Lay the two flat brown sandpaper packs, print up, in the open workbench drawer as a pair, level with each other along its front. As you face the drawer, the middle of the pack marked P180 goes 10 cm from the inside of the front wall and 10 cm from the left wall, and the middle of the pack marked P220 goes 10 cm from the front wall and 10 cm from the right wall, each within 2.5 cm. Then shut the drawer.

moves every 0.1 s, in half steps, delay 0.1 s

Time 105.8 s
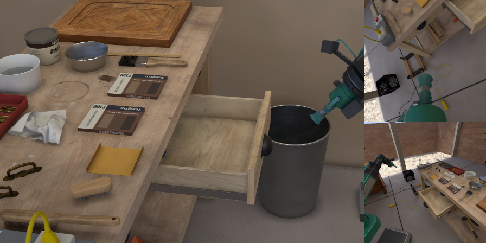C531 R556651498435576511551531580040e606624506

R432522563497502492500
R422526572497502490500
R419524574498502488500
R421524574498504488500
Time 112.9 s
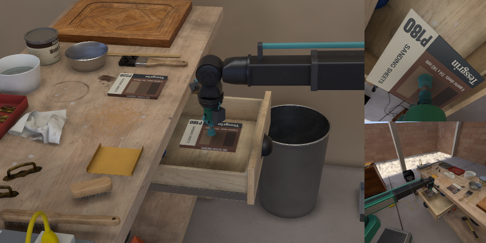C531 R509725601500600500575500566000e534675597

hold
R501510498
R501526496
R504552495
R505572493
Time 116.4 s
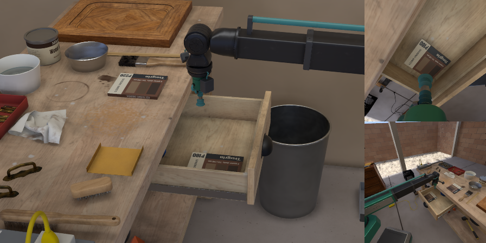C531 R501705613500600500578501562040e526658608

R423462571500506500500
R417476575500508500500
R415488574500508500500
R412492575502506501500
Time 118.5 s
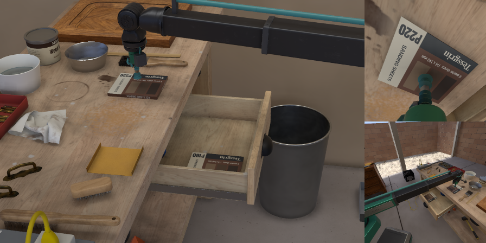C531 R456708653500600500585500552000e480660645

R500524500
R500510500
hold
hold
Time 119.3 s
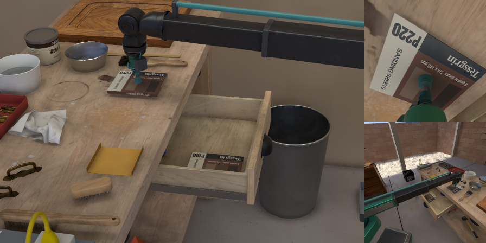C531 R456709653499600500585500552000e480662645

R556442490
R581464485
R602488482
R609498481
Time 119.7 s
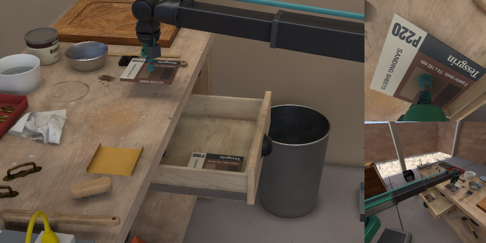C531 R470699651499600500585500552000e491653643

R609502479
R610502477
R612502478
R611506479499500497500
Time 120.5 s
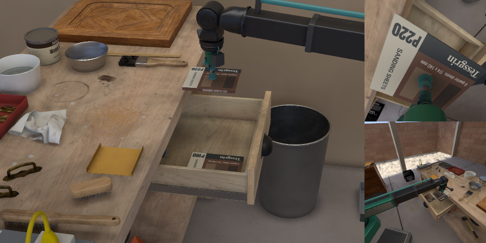C531 R512704643500600500585500552000e535657634

R523582496
R509572499
R502552501
R500530500
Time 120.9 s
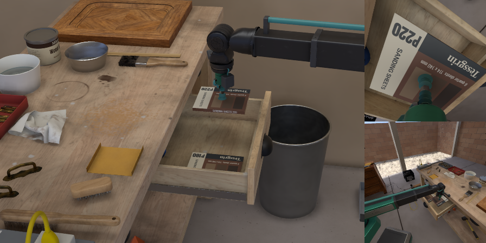C531 R519722642501600500585500552000e542672633

R500514500
hold
hold
hold
R502510501
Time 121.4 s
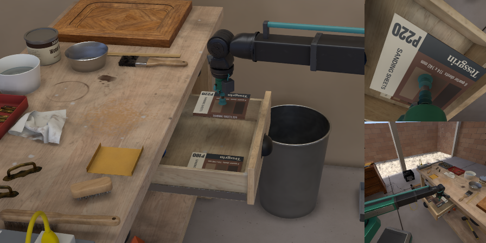C531 R519725642500600500585500552000e542675633

R504526501
R506552502
R506572502
R506582502
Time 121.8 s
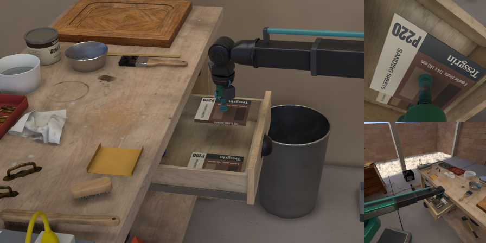C531 R520733642500600500585500552000e542680633

R504582501
R502568501
R500552500
R500536500
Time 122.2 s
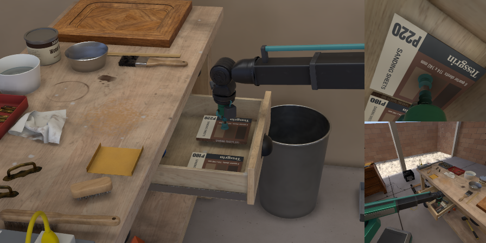C531 R520748643500600500585500552000e543694633

R500522500
R500510500
hold
R500504500500500500500
hold
R500504500500500500530
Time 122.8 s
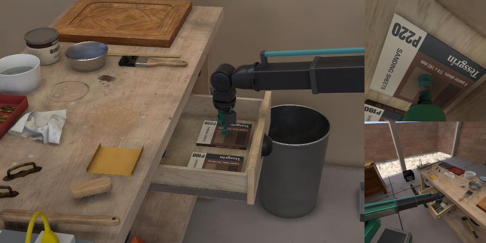C531 R520752643500600500585500552000e543699633

hold
hold
hold
R500502500
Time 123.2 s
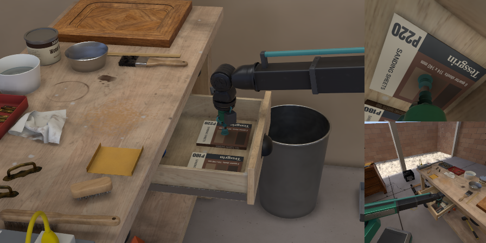C531 R520752643500600500585500552040e543699633

hold
hold
R500498500
R500494500
R500484500
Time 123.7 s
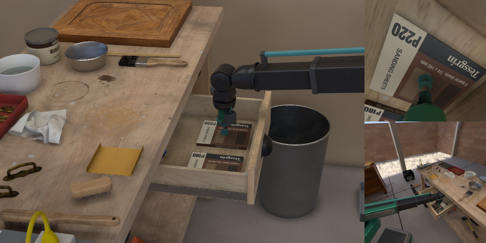C531 R520752643500600500585500552040e543699633

R500470500500502504500
R507444498500506511500
R518420498500510515500
R536408495498512521500
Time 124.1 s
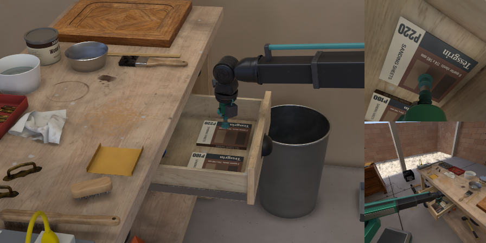C531 R521743642495600500587504549040e545693633

R551408490498514527500
R570418487499516530500
R581432485499516530500
R594450481500516528500
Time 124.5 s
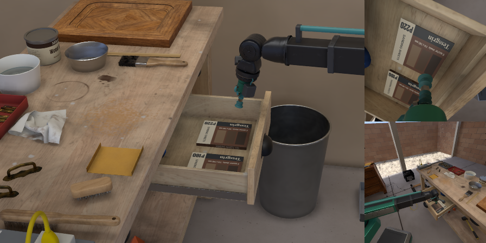C531 R533725640476597501589521540040e564678630

R601472480498516527500
R596498480499512523500
R583522486500512522500
R554544489499512523500
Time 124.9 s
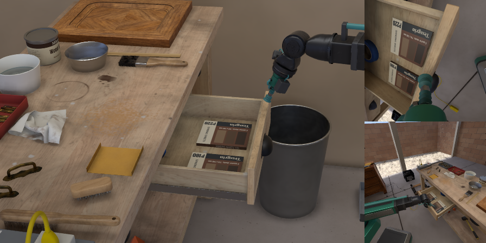C531 R553721637459591503587538531040e592675624

R529558492498516527500
R512560498498518532500
R504556500499518534500
R501556498500518532500
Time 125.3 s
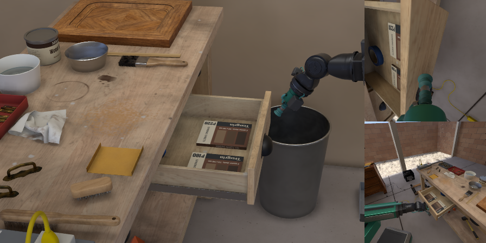C531 R559733635441580508580556520040e607687620

R500558500498518532500
R495560502498516527500
R490556505498512521500
R486542503500506511500
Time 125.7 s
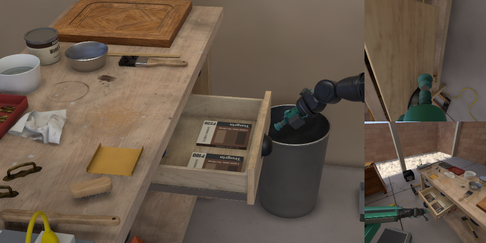C531 R558745635427567515568572511040e614702617

R486524503
R491510501
R496504500
hold
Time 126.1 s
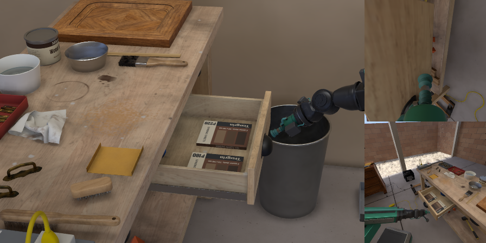C531 R556750636425564517566574509040e612708617

hold
R491498501
R481498503
R467500506
R458500509
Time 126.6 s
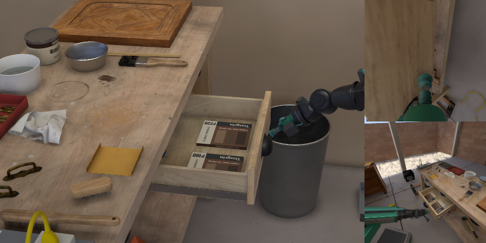C531 R555749636425564517566574510040e610708617

R438498514501500503500
R419502520501500503500
R405502523500500504500
R401502523500500504500
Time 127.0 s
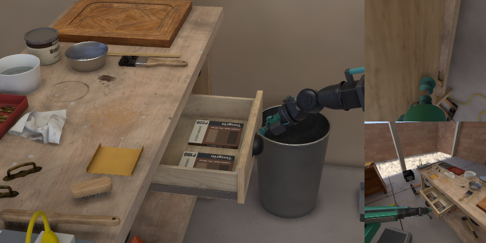C531 R543749639425564517565575510040e600709620

R398502524502500505500
R398502524502500505500
R396502523502502507500
R396502523
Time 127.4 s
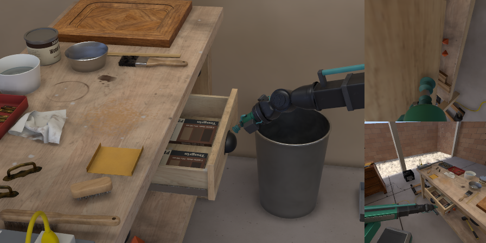C531 R523749643422561517563577511040e582712625

R398500524500500504500
R398500524502500507500
R401502523
R406502521500500504500
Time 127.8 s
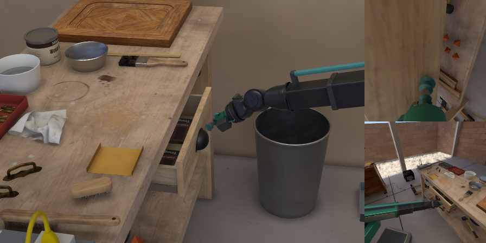C531 R503749648420557518559580511040e564714629

R417500519
R429500517501500503500
R445500513
R460500508
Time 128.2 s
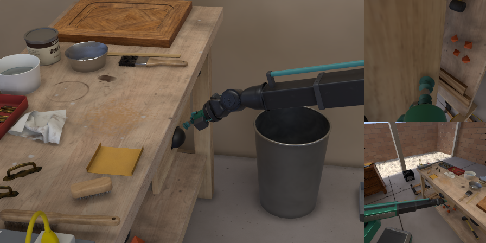C531 R487749651418555518557581512040e548715633

R472500506
R478500506
R481502505
R483500504
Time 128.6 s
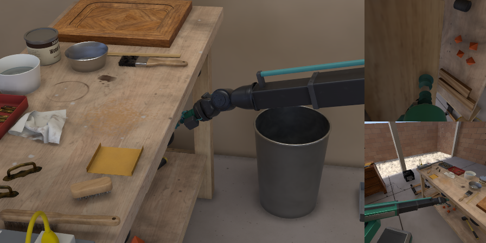C531 R480749653418555518557581512040e542716635

R486498503
R486500503
hold
hold
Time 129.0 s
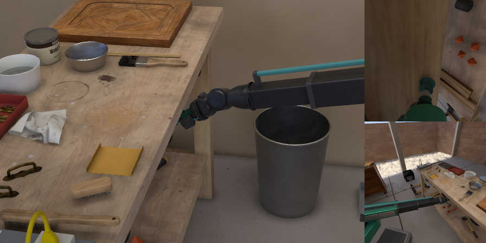C531 R478749653418555518557581512040e540716635

R503498499
R519492495
R547482489500500500500
R569474484
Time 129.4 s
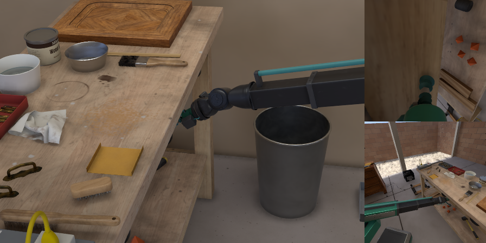C531 R480748653418555518557581512040e541715635

R576472483
R566476485
R547484491
R528490494
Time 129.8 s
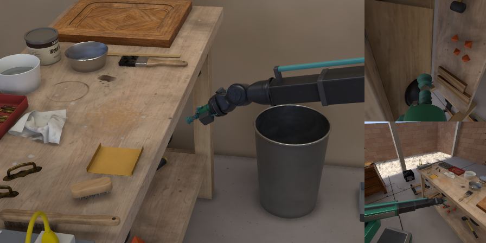C531 R494743650418555518557581512040e555710631

R512496496
R504498500
hold
hold
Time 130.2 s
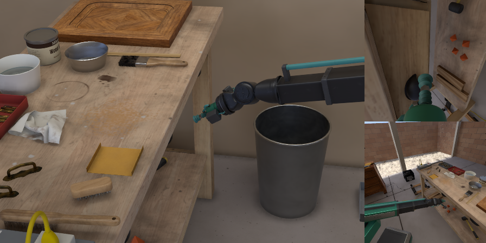C531 R498742649418555518557581512040e559709630

hold
hold
hold
hold
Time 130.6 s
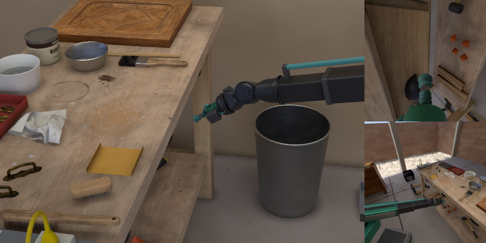C531 R498742649418555518557581512040e559709630

hold
hold
hold
hold
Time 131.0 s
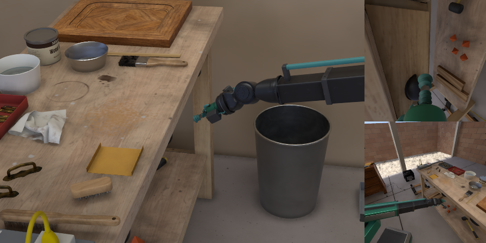C531 R498742649418555518557581512040e559709630

done
